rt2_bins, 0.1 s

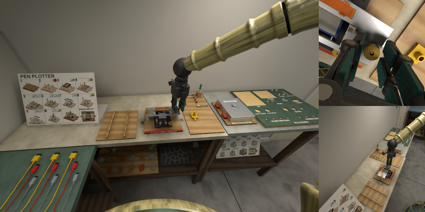R 662 -136 110, 0 0 -100, 26 -97 0, 30. Base. Head -3 39. Camera 136 -4 550, 78 -4 -63, -5 -100 0

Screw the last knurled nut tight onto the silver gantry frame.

0 128 128 128 128 129 169 187 128 128 128 128 128
